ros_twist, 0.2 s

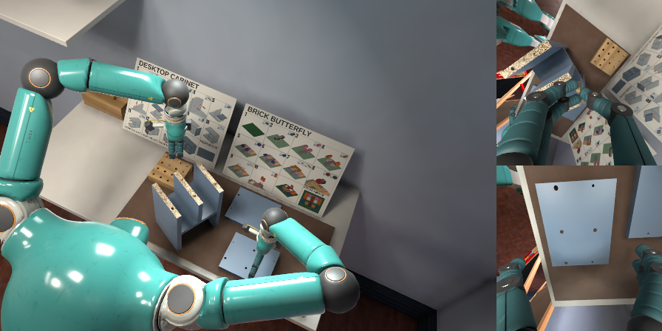R 354 -327 100, 0 0 -100, 100 1 0, 126, tips 0 -87 138, 12 86 139, -12 86 139. L 430 27 330, -1 -1 -100, 87 50 -2, 0, tips 0 9 145, 12 -9 147, -12 -4 145. Base. Camera -193 -351 1284, 58 14 -80, 41 -90 13

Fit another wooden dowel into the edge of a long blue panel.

right_twist: {linear: {x: 0.000, y: 0.000, z: 0.000}, angular: {x: 0.00, y: 0.00, z: 0.00}}
right_gripper: {position: 0.126}
right_thumb: {thumb_x: 0.000, thumb_y: 0.000, thumb_z: 0.000}
right_index: {index_x: 0.000, index_y: 0.000, index_z: 0.000}
right_middle: {middle_x: 0.000, middle_y: 0.000, middle_z: 0.000}
left_twist: {linear: {x: -0.225, y: -0.137, z: -0.001}, angular: {x: -0.04, y: 0.05, z: 1.03}}
left_gripper: {position: 0.000}
left_thumb: {thumb_x: 0.000, thumb_y: 0.000, thumb_z: 0.000}
left_index: {index_x: 0.000, index_y: 0.000, index_z: 0.000}
left_middle: {middle_x: 0.000, middle_y: 0.000, middle_z: 0.000}
cmd_vel: {linear: {x: 0.000, y: 0.000}, angular: {z: 0.00}}
